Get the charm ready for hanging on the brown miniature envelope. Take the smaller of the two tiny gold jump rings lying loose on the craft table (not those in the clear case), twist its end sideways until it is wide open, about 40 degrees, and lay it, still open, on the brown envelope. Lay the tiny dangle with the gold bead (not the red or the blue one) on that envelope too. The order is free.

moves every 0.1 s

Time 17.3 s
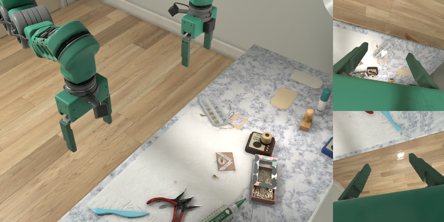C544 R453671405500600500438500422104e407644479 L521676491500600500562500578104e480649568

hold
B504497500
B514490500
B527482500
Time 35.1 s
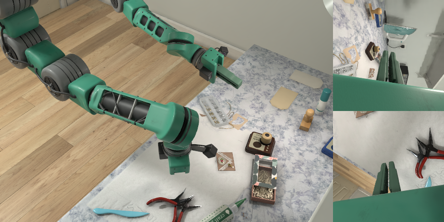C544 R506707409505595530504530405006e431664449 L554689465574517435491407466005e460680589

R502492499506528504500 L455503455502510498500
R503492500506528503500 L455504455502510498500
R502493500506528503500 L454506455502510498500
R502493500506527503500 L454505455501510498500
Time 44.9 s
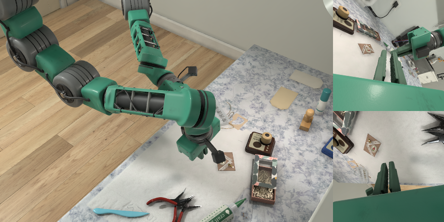C544 R524705416513596524438527427006e438670450 L525691437557515419441439447012e469683579

R532512517487475502500 L541495541490490512500
R534512517487475502500 L542496542490490512500
R535512517487475502500 L543496542490490512500
R534513517488475502500 L543496541491490511500
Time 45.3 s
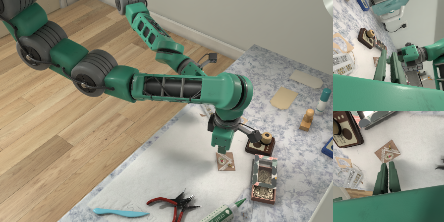C544 R539710424503600509470509405006e450664454 L544689455566515426462422450012e463681587

R531516515489478502500 L542496541491490511500
R520521509492486501500 L541496541490490512500
R508523503497494500500e503501504 L538496539491491511500e487499498
R500516500 L523498524495494507500e493502497
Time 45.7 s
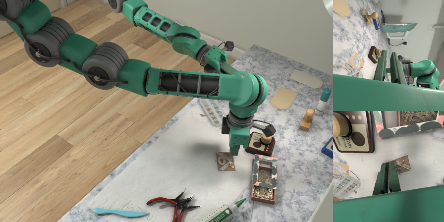C544 R546719427500600500488500401006e457660458 L561688472572517433482411458012e457679588

L508499507e498502498
hold
hold
R500501500
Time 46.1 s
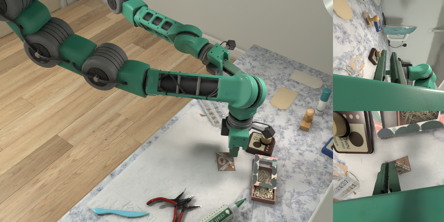C544 R546719427500600500488500401006e457661458 L562687472573518434483411458012e456679588

R500503499
R500505499
R500505500
R500505500
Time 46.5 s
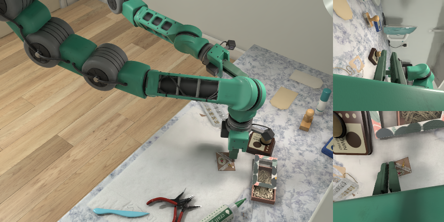C544 R546721427500600500488500401006e457661457 L562687472573518434483411458012e456679588

R501504500
R501503500
R500501500
hold
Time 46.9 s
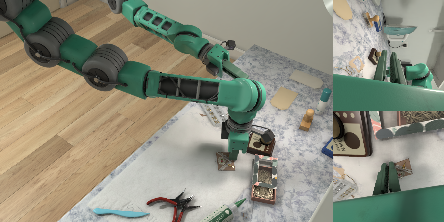C544 R546722427500600500488500401006e457661457 L562687472573518434483411458012e456679588

hold
hold
hold
R500500500500500500514
R500499500500500500504
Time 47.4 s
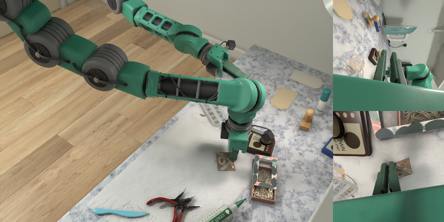C544 R546722427500600500488500401006e457661457 L562688472573518434483411458012e456679588

hold
hold
hold
hold
